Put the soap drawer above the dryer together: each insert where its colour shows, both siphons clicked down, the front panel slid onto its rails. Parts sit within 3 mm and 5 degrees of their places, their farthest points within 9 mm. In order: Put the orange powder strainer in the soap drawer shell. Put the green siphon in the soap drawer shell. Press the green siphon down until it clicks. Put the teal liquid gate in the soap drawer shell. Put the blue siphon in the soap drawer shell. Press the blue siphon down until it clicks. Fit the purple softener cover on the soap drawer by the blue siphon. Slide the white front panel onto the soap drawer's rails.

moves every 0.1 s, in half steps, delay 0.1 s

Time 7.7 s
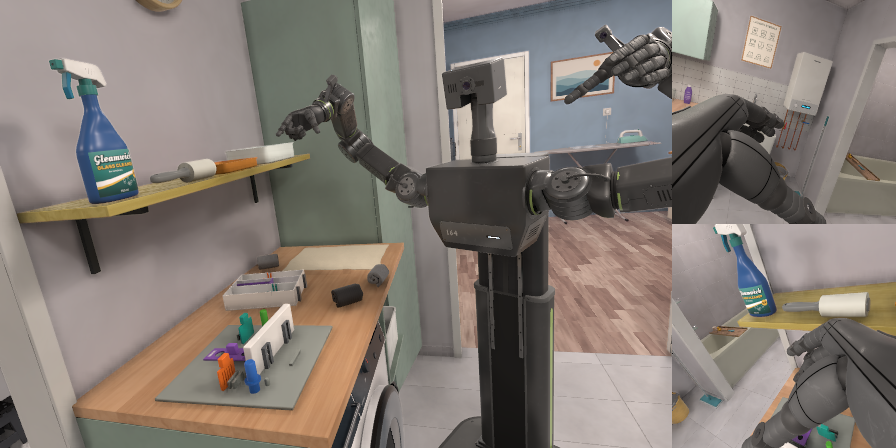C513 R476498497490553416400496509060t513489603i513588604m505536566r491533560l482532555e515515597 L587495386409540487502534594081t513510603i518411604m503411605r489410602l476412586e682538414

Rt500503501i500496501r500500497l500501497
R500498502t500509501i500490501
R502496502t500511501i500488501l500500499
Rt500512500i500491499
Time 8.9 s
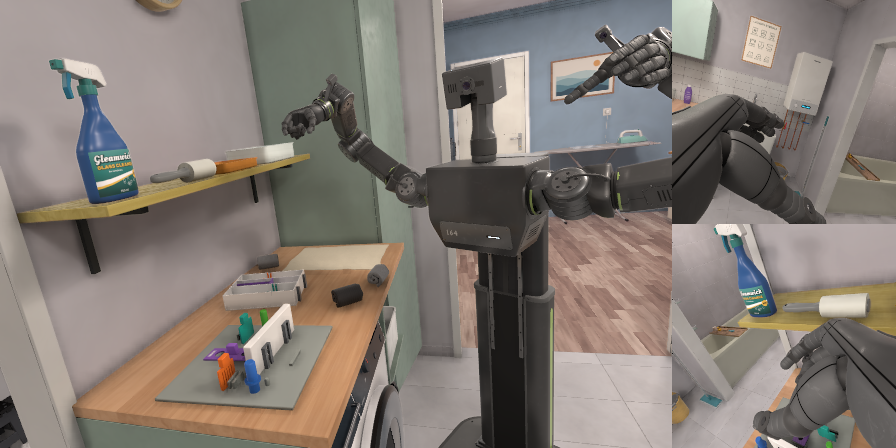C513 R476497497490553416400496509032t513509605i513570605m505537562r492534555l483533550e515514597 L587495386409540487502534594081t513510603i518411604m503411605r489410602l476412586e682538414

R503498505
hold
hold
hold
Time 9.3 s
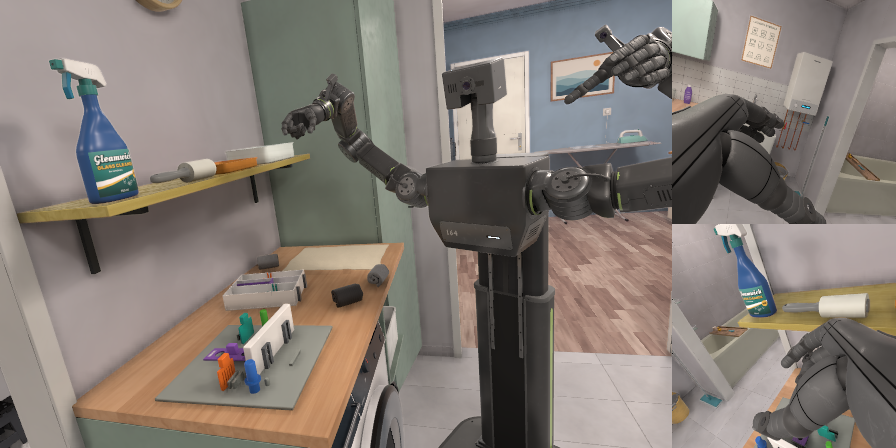C513 R476497498490553416400496509033t513508605i513571605m505537562r492534555l483533550e515514597 L587495386409540487502534594081t513510603i518411604m503411605r489410602l476412586e682538414

hold
R500500502
R493500506
R479504515498500498500
R454510526495502497500e488528509
R429520540495502495500e482544512
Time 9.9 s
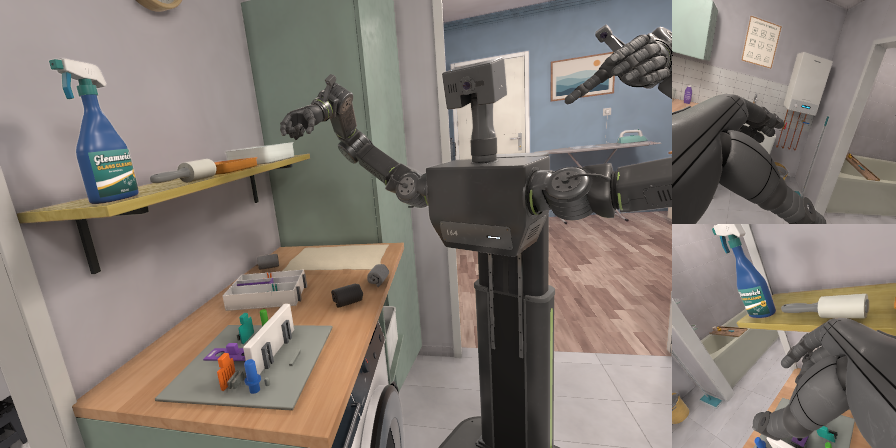C513 R473497499490552415400496509033t513508605i513571605m505537562r492534555l483533550e514516597 L587495385409540487502534594081t513510603i518411604m503411605r489410602l476412586e682538414

R402534550495504495500e474558514
R379556557494502493500e463578510
R362582554496502493500e454592504
R350616544500498492500e445604491
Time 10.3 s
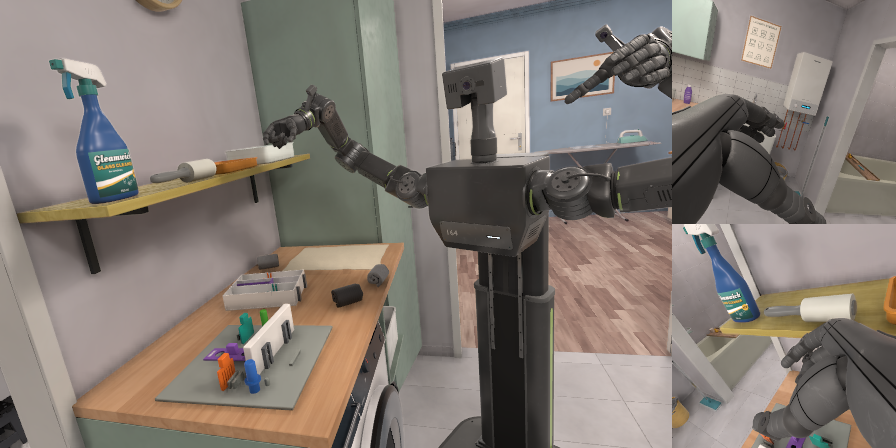C513 R457504507492550414400500510033t513508605i513571605m505537562r492534555l483533550e509527599 L587495386409540488502534594081t513510603i518411604m503411605r489410602l476412586e682538414

R345650523506494491500e438612478
R349684493512488491500e428616460
R364712456521480493500e423620437
R385734414530472498500e420614415 Le500500500
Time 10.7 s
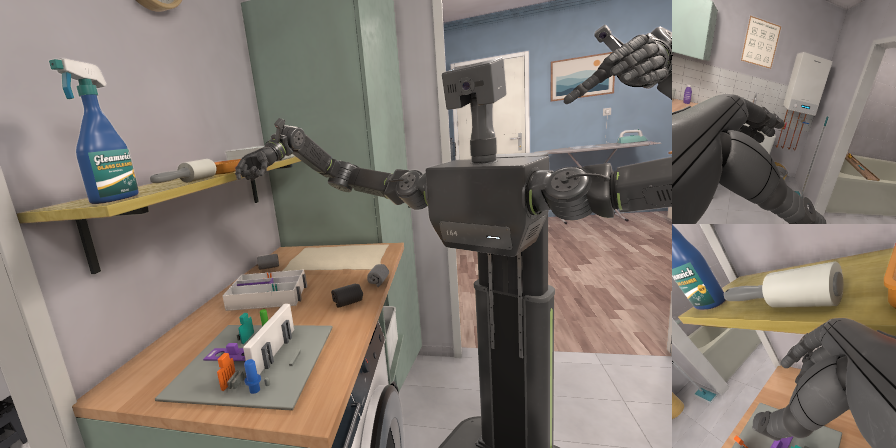C513 R433529509499553415400505504033t513508605i513571605m505537562r492534555l483533550e498545594 L587495386409540488502534594081t513510603i518411604m503411605r489410602l476412586e682538414

R416748373540462504500e420602392
R448748335548452512500e423586371
R484738309556442523500e427568350
R512718297564436533500e437546338
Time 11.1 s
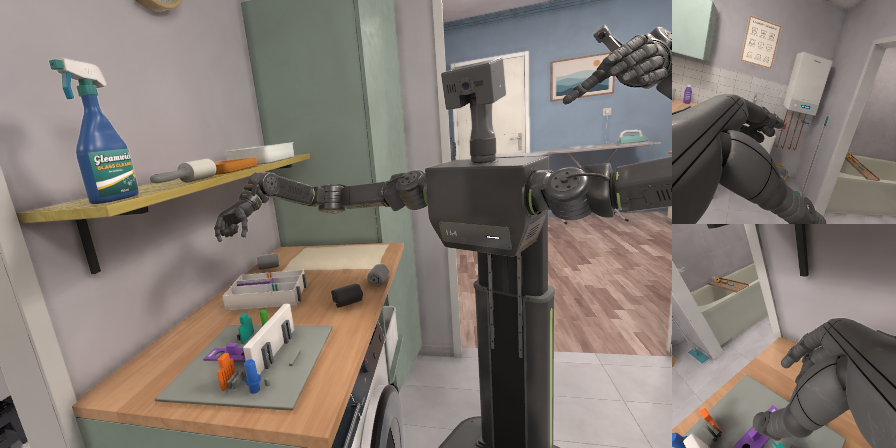C513 R422568488515571431402504482033t513508605i513571605m505537562r492534555l483533550e486560577 L586495386409540487502534594081t513510603i518411604m503411605r489410602l476412586e683537414

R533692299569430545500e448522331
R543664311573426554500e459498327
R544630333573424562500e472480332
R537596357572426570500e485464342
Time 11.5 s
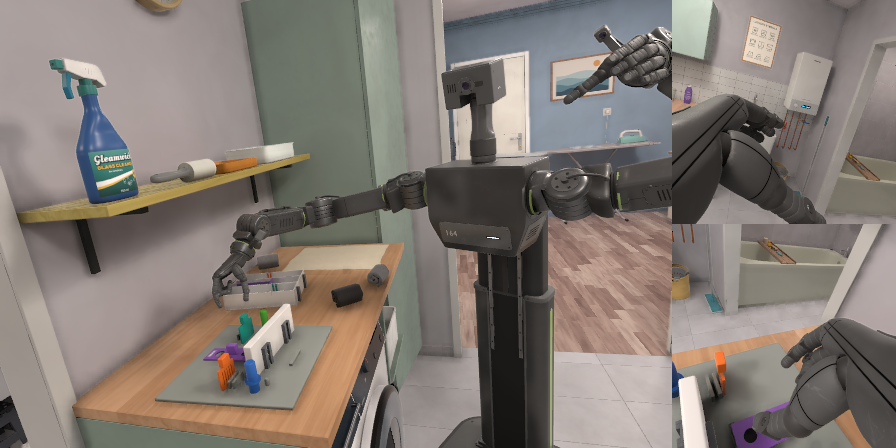C513 R427596459515593468416495446033t513508605i513571605m505537562r492534555l483533550e479562551 L586495385409540487502534594081t513510603i518411604m503411605r489410602l476412586e683537414

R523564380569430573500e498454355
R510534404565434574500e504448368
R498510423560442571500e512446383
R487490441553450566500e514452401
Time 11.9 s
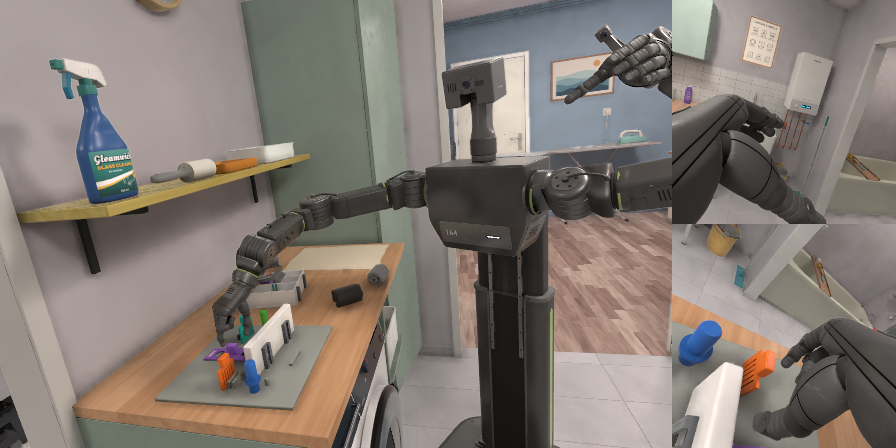C513 R429605443483598502444492418033t513508605i513571605m505537562r492534555l483533550e479555530 L587495385409540487502534594081t513510603i518411604m503411605r489410602l476412586e683538414

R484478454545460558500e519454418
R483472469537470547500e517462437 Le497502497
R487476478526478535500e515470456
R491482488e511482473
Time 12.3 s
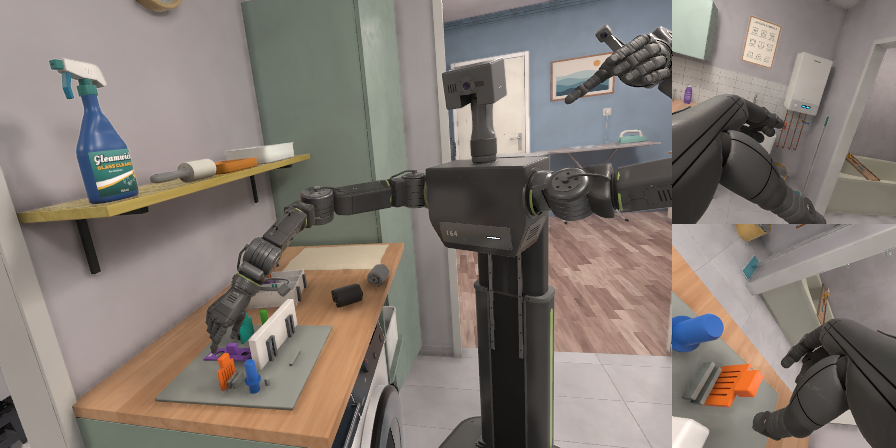C513 R425602437455588517462498408033t513508605i513571605m505537562r492534555l483533550e481548520 L587495385409540487502534594081t513510603i518411604m503411605r489410602l476412586e683538414

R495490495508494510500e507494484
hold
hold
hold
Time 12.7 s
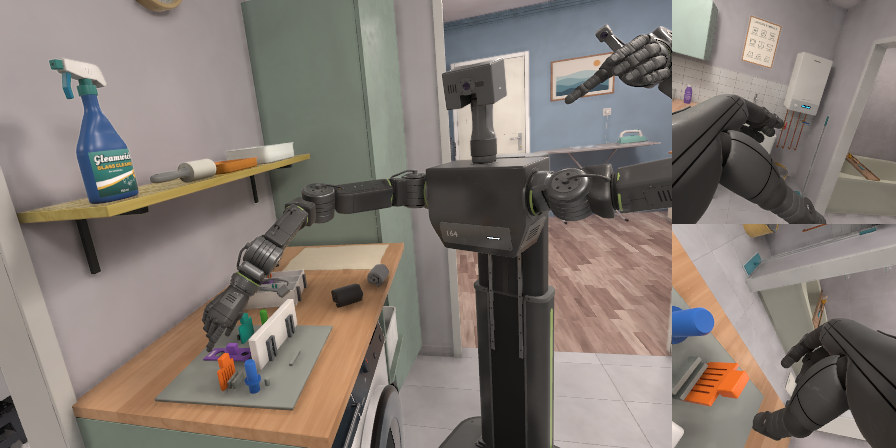C513 R424600436451585519464500407033t513508605i513571605m505537562r492534555l483533550e482547518 L587495385409540487502534594081t513510603i518411604m503411605r489410602l476412586e683538414

hold
R500516502t500505500i500495500
R500534500
R500552500t500505500i500495500
R500558500500498502500t500504500i500495500
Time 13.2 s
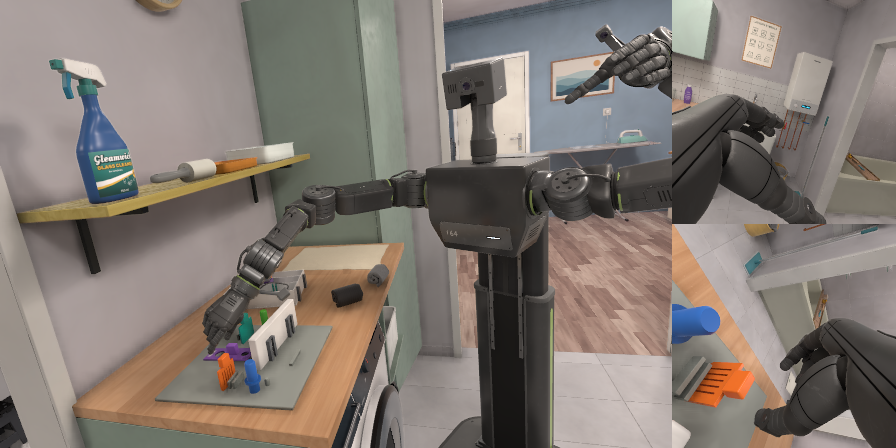C513 R424604436451585519464500407026t513513605i513566605m505537562r492534555l483533550e482550517 L587495385409540487502534594081t513510603i518411604m503411605r489410602l476412586e683538414

R500554500t500504500i500495500
R500542502t500504500i500495500
R500526502t500504500i500495500
Rt500504500i500495500
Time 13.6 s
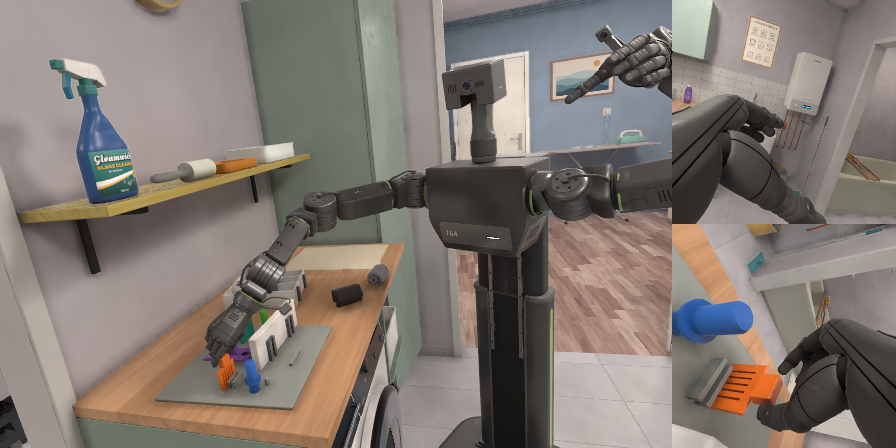C513 R424612436450584519465500406019t513517605i513560605m505537562r492534555l483533550e482554516 L587495385409540487502534594081t513510603i518411604m503411605r489410602l476412586e683538414

Rt500504500i500495500
Rt500505500i500495500
Rt500505500i500495500
Rt500502499i500497499
Rt500504499i500495499m500500498r500500498l500500499
